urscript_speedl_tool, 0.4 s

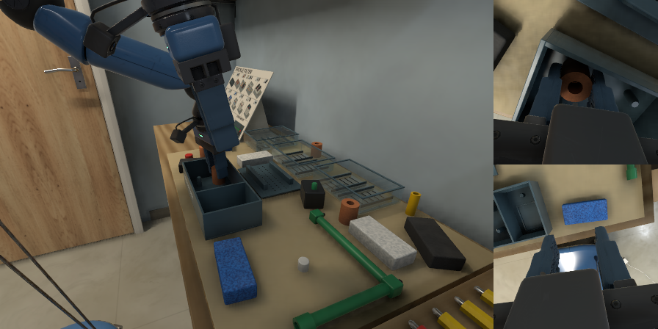R -35 96 305, 23 97 7, 30 0 -95, 42. L -81 290 591, 10 99 7, 60 0 -80, 32. Base. Camera 347, -1 42 91, 100 2 0

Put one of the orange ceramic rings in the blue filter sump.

speedl(in_tool([0.000, 0.000, 0.000, 0.00, 0.00, 0.00]), a=5) # right
rq_move(141) # right
speedl(in_tool([0.001, -0.001, 0.000, 0.00, 0.00, 0.00]), a=5) # left
rq_move(128) # left
set_base([0.000, 0.000, 0.000])
